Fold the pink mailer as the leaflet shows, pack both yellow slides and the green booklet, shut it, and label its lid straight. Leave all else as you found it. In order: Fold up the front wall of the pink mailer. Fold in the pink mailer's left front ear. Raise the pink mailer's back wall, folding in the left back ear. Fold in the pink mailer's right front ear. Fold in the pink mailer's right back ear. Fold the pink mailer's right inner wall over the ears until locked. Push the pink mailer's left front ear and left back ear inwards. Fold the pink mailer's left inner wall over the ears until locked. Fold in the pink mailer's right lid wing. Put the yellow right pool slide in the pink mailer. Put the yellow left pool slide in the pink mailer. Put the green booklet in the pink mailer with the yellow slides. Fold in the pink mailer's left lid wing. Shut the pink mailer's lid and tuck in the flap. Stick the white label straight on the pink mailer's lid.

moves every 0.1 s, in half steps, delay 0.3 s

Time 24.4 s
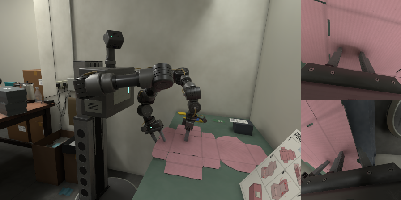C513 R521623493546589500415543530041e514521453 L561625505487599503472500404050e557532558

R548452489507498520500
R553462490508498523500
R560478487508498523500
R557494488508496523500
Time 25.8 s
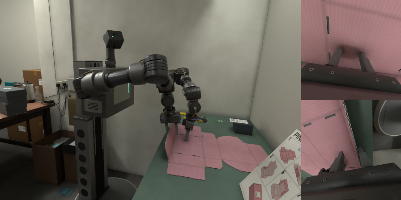C513 R537610489520598509406517528041e506514431 L560625505487599504472500404050e557532558

hold
hold
hold
R500500497
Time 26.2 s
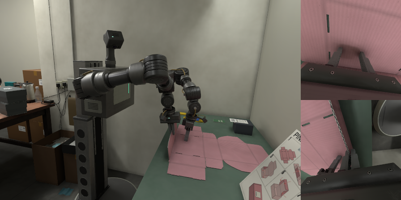C513 R536610489520598509405517527003e506514431 L560625505487599504472500404050e557532558

R493504500500502497500
R488506499501500498500
hold
L498488509
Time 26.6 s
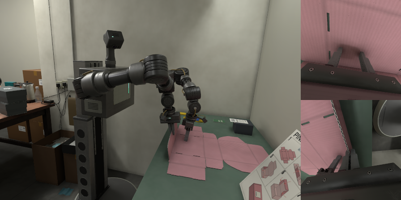C513 R536610489520598509405517526003e506514431 L560625505487599504472500404050e557532558

R495504496502502504500 L497454518501500498500
L493422542498498493500e504424558
L481412578497498488500e505408596
L474418608495496484500e502416624
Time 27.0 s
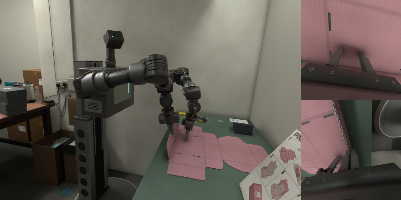C513 R535611489522597509405519525003e506514431 L560622507487599504472500404050e557530560

L472422619496496482500
L469430617494496481500e482430624
L458446611496498479500e474432611
L442472604496498479500e474452591
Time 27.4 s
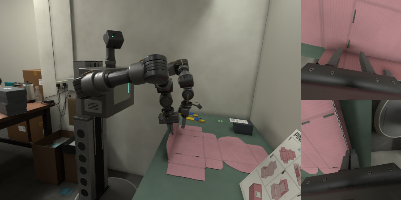C513 R535611489522597509405519525003e506514431 L557608522496600501474500404050e558517574

L429496597496500479500e479474567
L441524575498500483500
L473552539
L501572508
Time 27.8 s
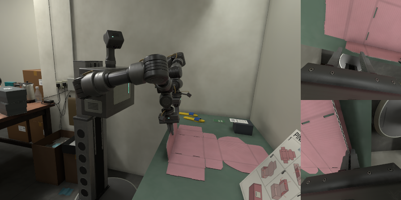C513 R535611489522597509405519525003e506514430 L546599545512599497475500403050e553504600

L514582495500500500500
L528562489
L551528479
L567498461
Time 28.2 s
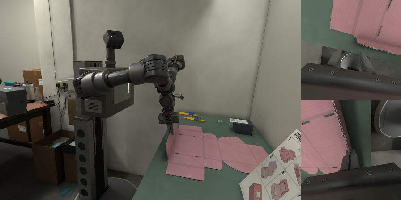C513 R535610489521597509405518526003e506514431 L544611550516599496475500403050e557513600

L567488445e502492471
L552488431
L529490419
L504494415
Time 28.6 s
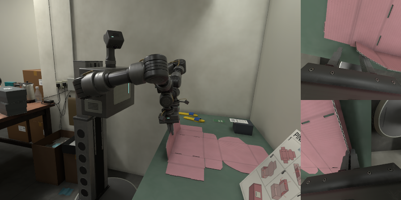C513 R535610489521597509405519526003e506514430 L553614545516599496475500403050e558517599

L484498418
L486486452
L511460506
L535432554
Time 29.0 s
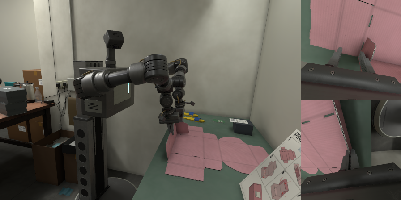C513 R535610489521597509405518526003e506514431 L557612530516599496475500403050e558516587

L546418578e478442596
L567428561492500501500
L599452525479502502500
R496490502 L624476496469502501500
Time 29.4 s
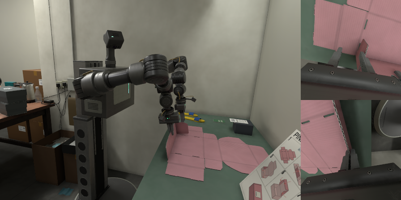C513 R535611489521597509405518526003e506514430 L561601534517599496475500403050e556509592

R492462504502502504500 L635486487464502501500
R489434504500504503500e480444500 L632492485463502499500
R486420502502504501500e473434499 L624500486460502500500
R485420504500504500500 L598528484462502501500
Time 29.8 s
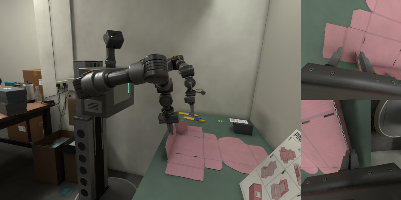C513 R535608489521597509405518527003e506512430 L583594536515597479474483405050e555512607

R486422502500504500500 L568568483465500503500
R490440503 L539596485471500505500
R496466499 L519602484478498506500
L506588482488500503500
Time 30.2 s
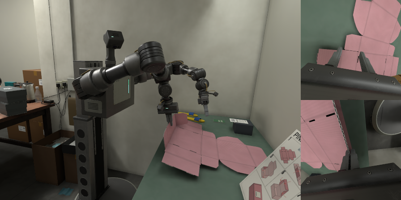C513 R532593489521597508406518529003e500500431 L602599533513589456473460412050e556524612

L498578479494500501500
R498500499502500501500 L496556482
L496532489
R499500502
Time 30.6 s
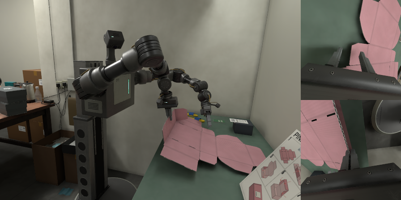C513 R531588489521597508406518530003e499497430 L605616530510584447475451417050e558537611

hold
hold
R500500500 L499498482
L499498462500502500500
